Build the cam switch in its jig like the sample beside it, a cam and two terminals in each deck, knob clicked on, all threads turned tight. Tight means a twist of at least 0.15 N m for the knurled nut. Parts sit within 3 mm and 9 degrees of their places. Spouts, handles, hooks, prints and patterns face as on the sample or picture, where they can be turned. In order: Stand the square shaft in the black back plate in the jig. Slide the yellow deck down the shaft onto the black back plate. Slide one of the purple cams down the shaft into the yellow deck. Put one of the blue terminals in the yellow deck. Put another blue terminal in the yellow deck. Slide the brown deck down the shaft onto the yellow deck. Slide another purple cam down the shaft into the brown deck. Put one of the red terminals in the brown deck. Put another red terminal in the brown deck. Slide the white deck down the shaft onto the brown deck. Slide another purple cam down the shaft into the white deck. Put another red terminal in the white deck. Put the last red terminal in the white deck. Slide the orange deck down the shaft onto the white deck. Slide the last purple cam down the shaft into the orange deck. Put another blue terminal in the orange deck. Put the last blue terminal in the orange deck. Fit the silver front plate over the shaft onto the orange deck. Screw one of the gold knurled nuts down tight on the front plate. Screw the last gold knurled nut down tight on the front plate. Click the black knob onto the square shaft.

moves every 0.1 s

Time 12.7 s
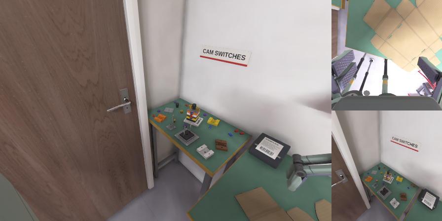C533 R578569278500600500584500446120e581549197

hold
B501501500
B503505500
B507511500
B511517500
B515522499
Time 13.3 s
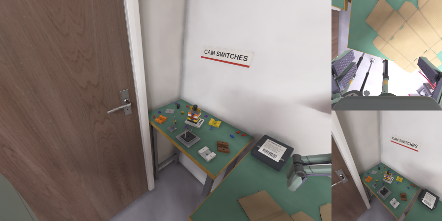C533 R578569278500600500584500446120e581549198

B518526499
B521531499
B523534499
B525537499
B526540499
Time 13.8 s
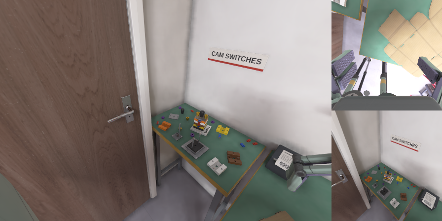C533 R578569278500600500584500446120e581549198

B527542499
B529544499
B530544499
B529543499
B529543499
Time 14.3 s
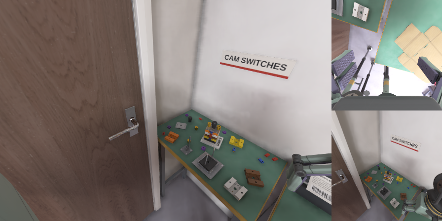C533 R578569278500600500584500446120e580549197

B527541499
B526539499
B524536499
B522533499
B519529499
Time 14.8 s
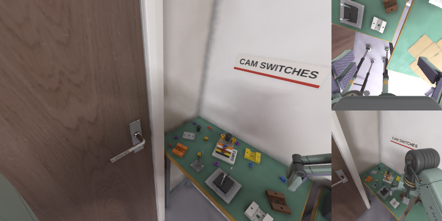C533 R578569278500600500584500446120e581549197

B517525499
B513519499
B509514500
B505508500
hold
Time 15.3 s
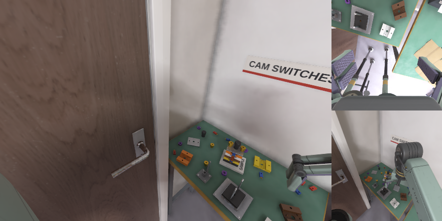C533 R578569278500600500584500446120e581549197

hold
R500500501500500500460
R495497507500500500460e496488503
R489496516500500500460e496482509
R481500527500500500460e506487522
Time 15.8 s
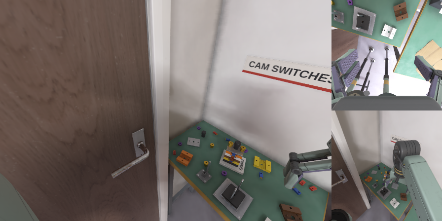C533 R576568281500600500584500446106e580545199

R476506535500500500460e514494534
R472510541500500500460e516495541
R471512542500500500460e513494542
R471514542501500500460e512496544
R471517543501500500460e509495545
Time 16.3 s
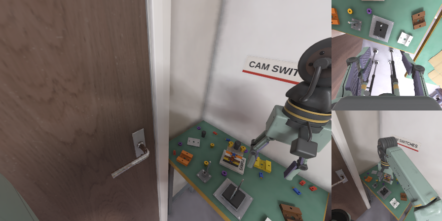C533 R562573302501600499584499446061e587541220

R472519542501500501463e504493543
R472519541e506501547
R473521539e508510550
R474523538e504509547
R478525533e500505538
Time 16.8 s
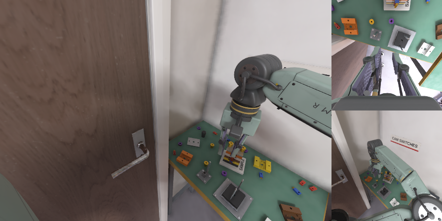C533 R547584323500600499584500446024e589542245

R483523526
R490520516
R495516508e504512511
R498509503e504512506
hold
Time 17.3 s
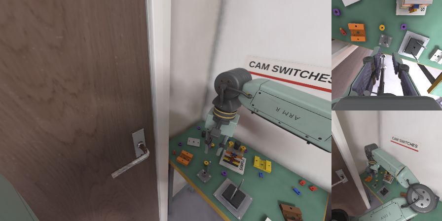C533 R542593331500600500584500446024e590546255

hold
hold
R502507501
R503515503500499500500
R504523504
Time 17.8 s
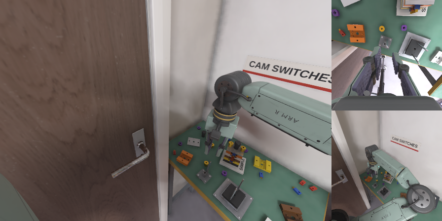C533 R542596331500600500584500446024e591547255

R503525504
R502522503
R501515501
R500508500
hold
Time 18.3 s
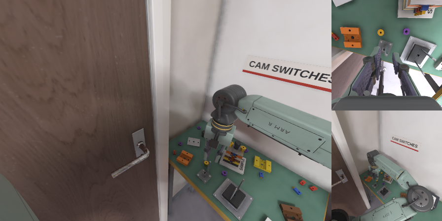C533 R543606332500600500584500446024e592552256

hold
hold
hold
R501501500500505500500
R501502500500510500500
R501502500500514500500
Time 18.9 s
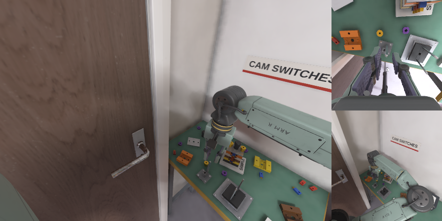C533 R543606332500600500579500439024e592551256

R501503500500516500500
R501504500500517500500
R500506500500517500500e501502500
R500510499500513500500e505514503
R500515499500508500500e505516503
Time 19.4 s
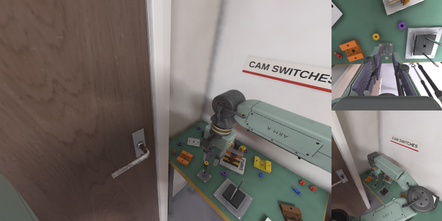C533 R544610332500600500560500420024e592552256

R500515500500504500500e503511502
R500512500
R500506500
hold
hold
R500500500500500500476
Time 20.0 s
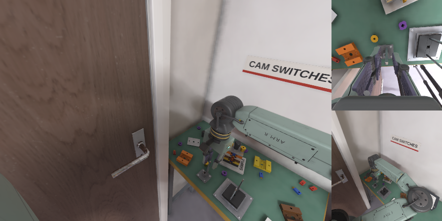C533 R544614332500600500558500418024e593556256

hold
hold
hold
hold
hold
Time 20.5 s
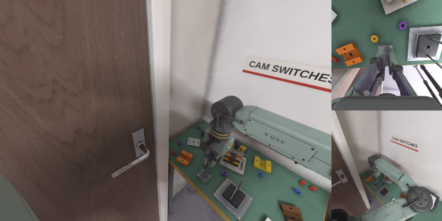C533 R544614332500600500558500418005e593556256

hold
hold
hold
hold
R500489500
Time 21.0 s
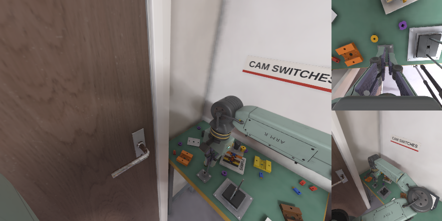C533 R544614332500600500558500418005e593556256

R501478499500502500500
R504471494500511500500
R509470489500521500500
R512478484500530500500
R514488482500534500500e502498477
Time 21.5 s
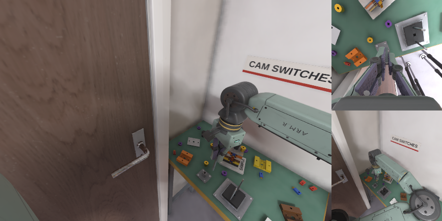C533 R548601327500600501527501404005e592548249

R515496480499537500500e503503476
R516499480499536500500
R516501479499537500500e500500472
R515502479500537500500e502507474
R515505481500536500500e500504474
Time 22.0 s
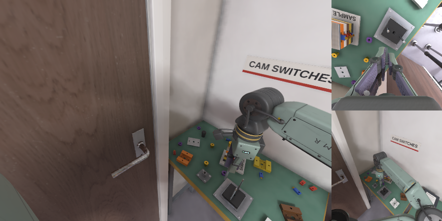C533 R556601316500600500462500407005e593550236

R514506481499535500500
R513508482499532500500
R511509485500526500500e498503479
R509511488500518500500e504517486
R507511492500510500500e505518491
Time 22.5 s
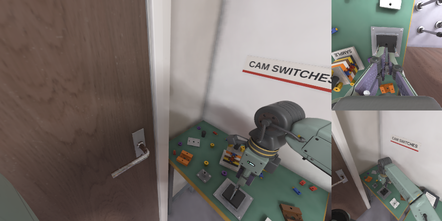C533 R562606308500600500424500435005e592551224

R504508496
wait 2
R500500500500500500500
hold
R500502500
R500503500
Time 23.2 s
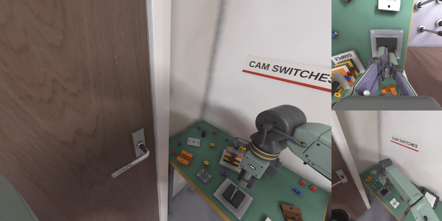C533 R562607308500600500423500436005e592554223

R500504500
R500504500
R500504500
R500504500
R500505500
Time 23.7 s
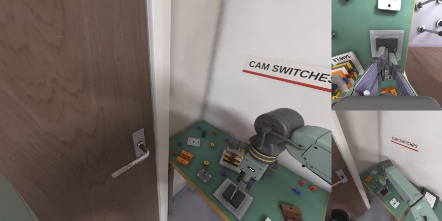C533 R562609308500600500423500436005e593555223

R500506500
R500505500
R500505500
R500505500
R500505500
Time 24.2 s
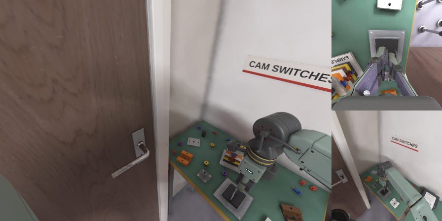C533 R562612308500600500423500436005e593556223

hold
hold
hold
R500500500500500500510
R500500500500500500507
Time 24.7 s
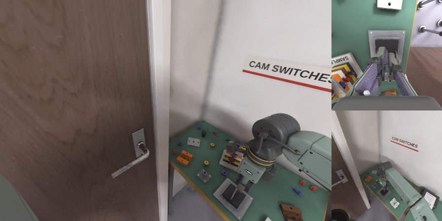C533 R562613308500600500423500436007e593556223

hold
hold
hold
hold
R500489500
